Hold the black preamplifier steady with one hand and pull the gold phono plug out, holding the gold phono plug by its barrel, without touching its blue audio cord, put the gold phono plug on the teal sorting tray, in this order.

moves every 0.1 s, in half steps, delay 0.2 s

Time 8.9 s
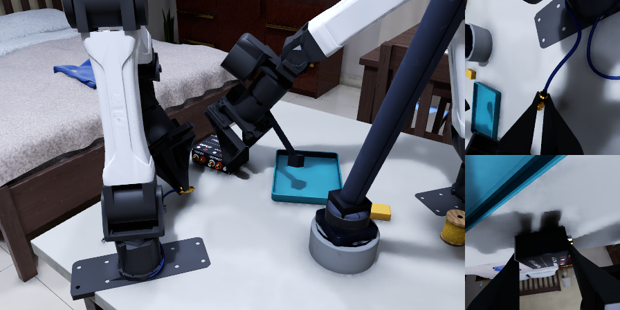C529 R498603429444575534445497417070 L478602395559574466424564508010

R577580521500510464500
R513518509499502494500
R503508506500500500500
R502510504498500498510
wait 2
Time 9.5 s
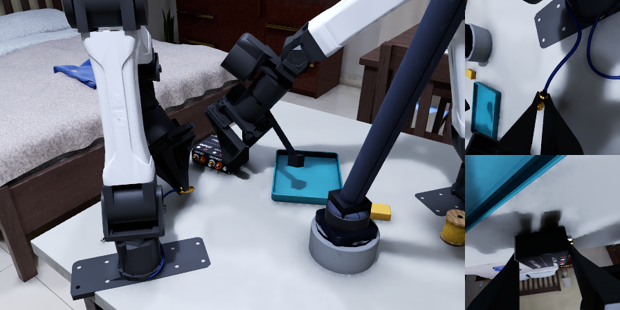C529 R497602429442574535445496416070 L478602395559574466424564508010

hold
R502504502
R504478504
R511444507498502498500
R535408520496508500500
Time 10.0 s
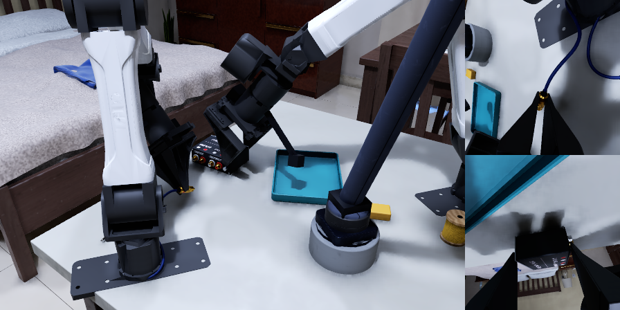C529 R497602429443574534445496416075 L478602395559574466424564508010

R565386537494514505500 L502496496498502500500
R595394554493524505500 L518484502508510503500
R613418558489532505500 L537470510521520508500
R623450558484536502500 L561464523535530510500
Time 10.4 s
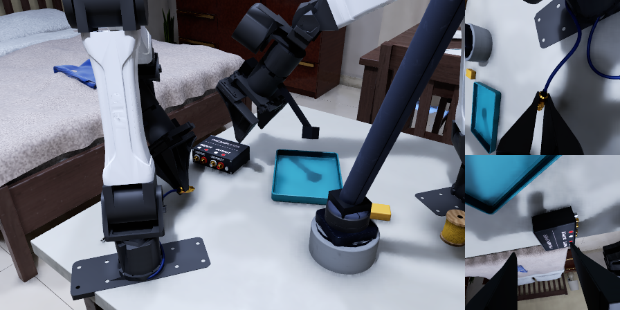C529 R509585436447577536438494422075 L480602395558574466424564510010

R633476557481538496500 L574470534542536511500
R635490555481538496500 L582480535544538511500
R635494553481538496500 L586484532542538511500
R637498555482538498500 L588490532542538511500
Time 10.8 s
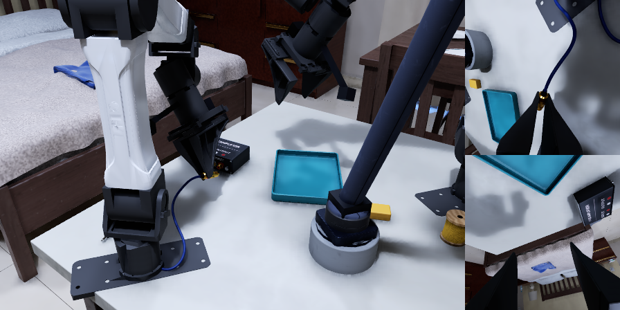C529 R530578447455580541423488438075 L491597399547584472425555538010

R631504554484536498500 L591496536539536510500
R618508547486532500500 L593502538539536510500
R599508539486526500500 L595506538540538512500
R561506521490516499500 L591508536540538512500
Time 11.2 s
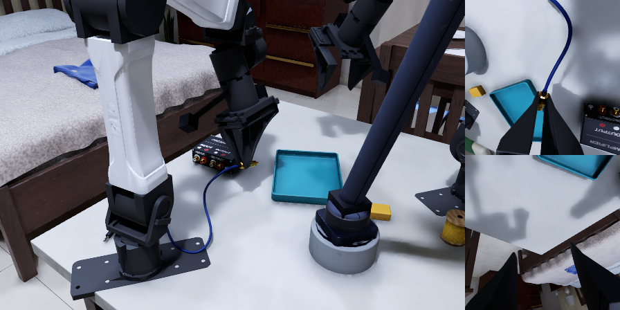C529 R558578460468585542409483463075 L511596407534593488437532571010

L587510536539536510500
L582514533529528507500
L574516528517516504500
L555520520508508501500
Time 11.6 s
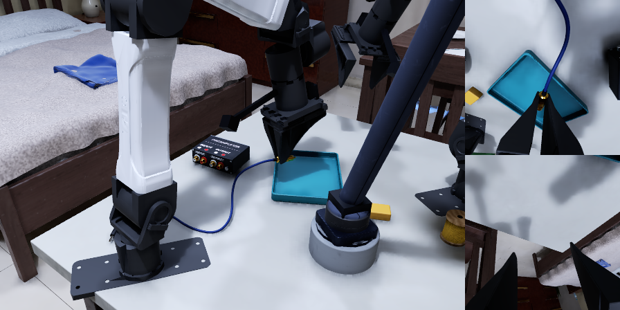C529 R565578463471586541406482471075 L527598413526596504454509588010

L536520514
L519514508
hold
hold
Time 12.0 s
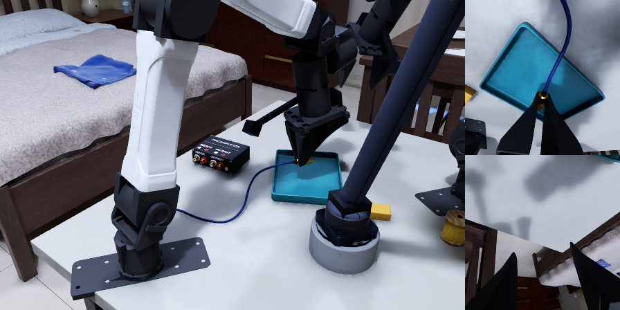C529 R565578463471586541406482471075 L534601415526596506457506590010

hold
hold
hold
L521508504
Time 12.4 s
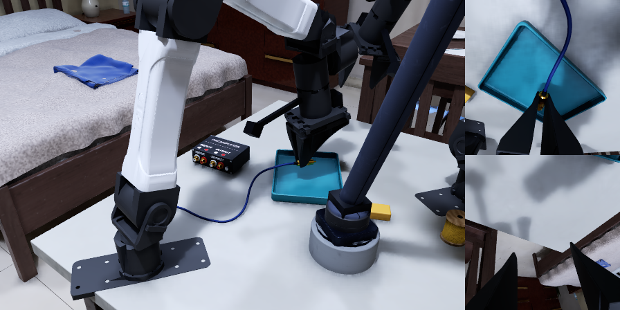C529 R565578463471586541406482471075 L534602415526596506457506590010

L531516505504498498500
L528530501
L516536498
L506538497
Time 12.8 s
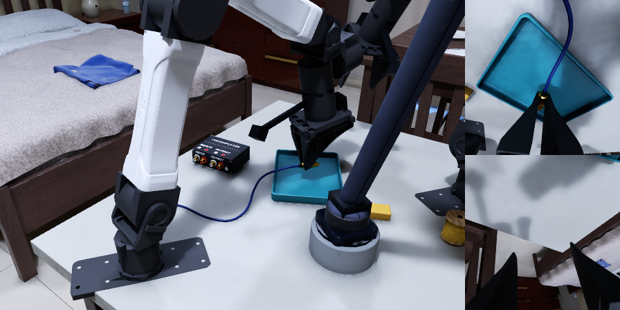C529 R565578463471586541406482471075 L538604416527596508457505590010

L502532496
hold
hold
L498510498
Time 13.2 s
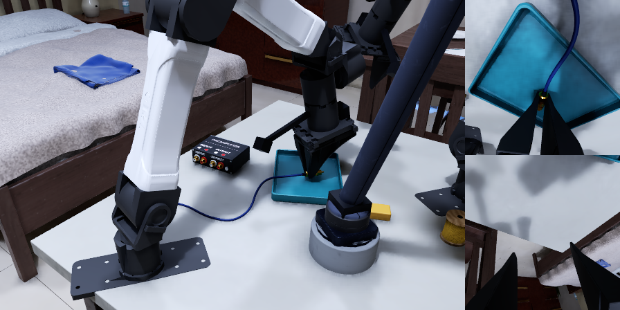C529 R565578463471586541406482471075 L539608416528596508457505590010

hold
hold
L500510498498500502520
hold
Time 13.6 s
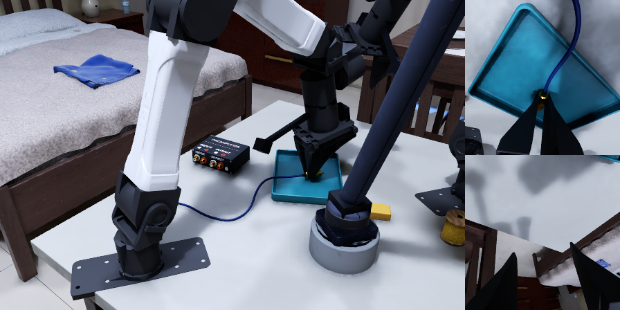C529 R565578463471586541406482471075 L539609416528596508457505590010

hold
hold
L500498500
L502478502500498498500
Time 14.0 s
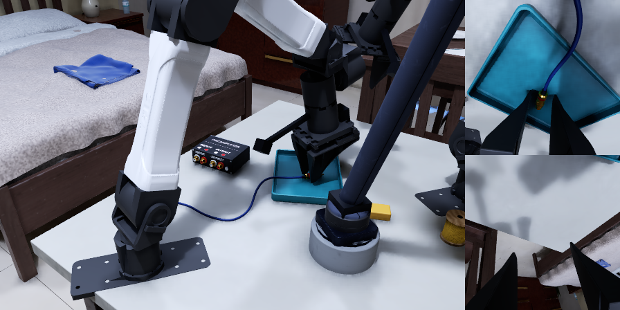C529 R565578463471586541406482471075 L539609415527596508457505590030

L504456504
L505436506502500496500
L500418504
L494408503
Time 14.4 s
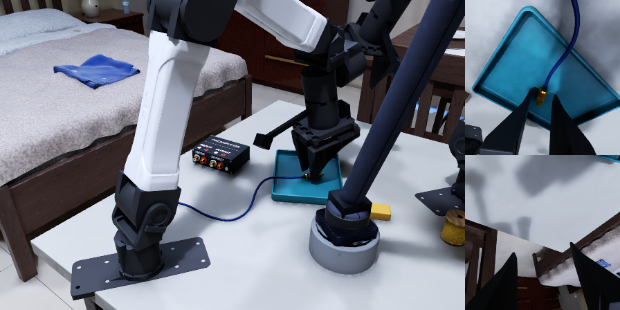C529 R565578463471586541406482471075 L538606416526596507456506590030

L488408503
L488422499
L490442497
L494466497
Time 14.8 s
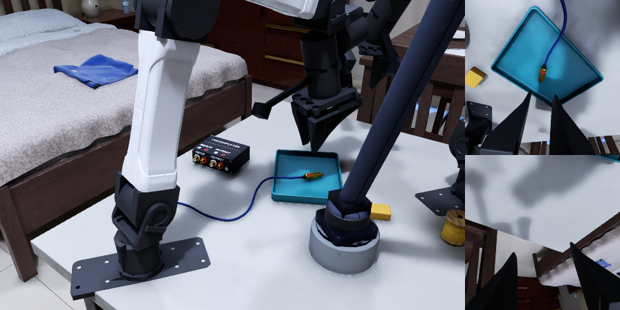C529 R565578463471586541406482471075 L537591416528596508456506590030

hold
hold
hold
hold
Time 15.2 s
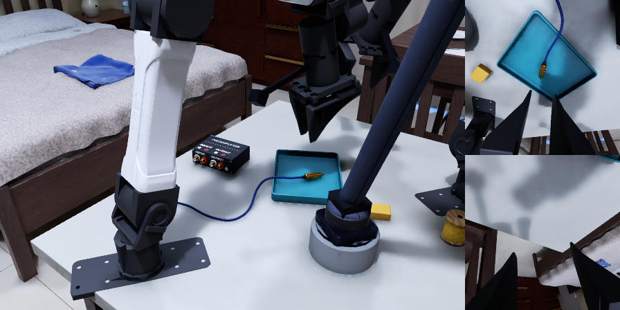C529 R565578463471586541406482471075 L536587415527596507456506590030

hold
hold
hold
hold
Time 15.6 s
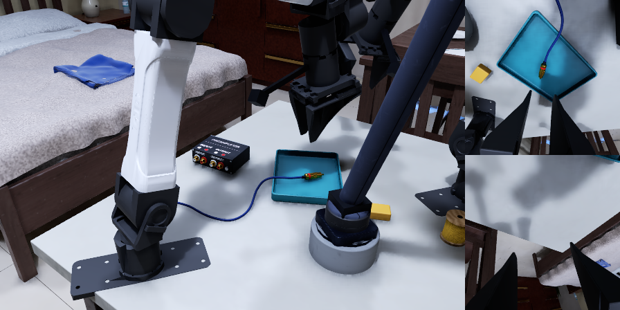C529 R565578463471586541406482471075 L536587415527596507456506590030

hold
hold
hold
hold
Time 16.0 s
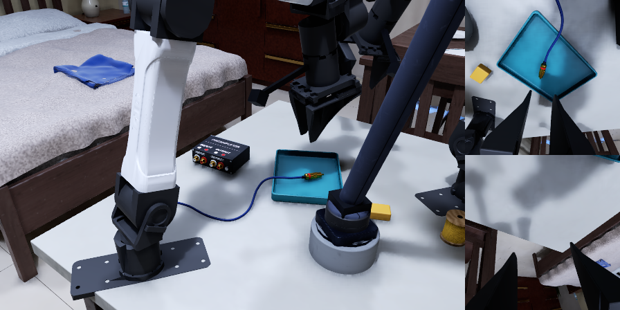C529 R565578463471586541406482471075 L536587415527596507456506590030

done
